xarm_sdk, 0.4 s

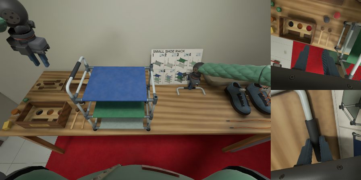R 789 -472 795, -4 0 -100, 100 1 -4, 17. L 560 423 1231, 5 15 -99, -1 -99 -15, 30. Base. Head 0 50. Camera 136 0 1559, 63 0 -77, 0 -100 0
right.set_servo_cartesian([788.5, -471.7, 795.4, -177.6, 0.2, 90.4])
right.set_gripper_position(134)
left.set_servo_cartesian([560.3, 423.0, 1230.8, -171.1, -2.6, -0.8])
left.set_gripper_position(232)
base.move(0.0, 0.0, 0.0)
head.move(0.0, 50.4)

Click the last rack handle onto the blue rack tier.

right.set_servo_cartesian([778.0, -453.1, 842.7, -180.9, -3.4, 94.2])
right.set_gripper_position(3)
left.set_servo_cartesian([560.6, 423.0, 1230.6, -171.1, -2.5, -0.8])
head.move(-0.1, 50.3)
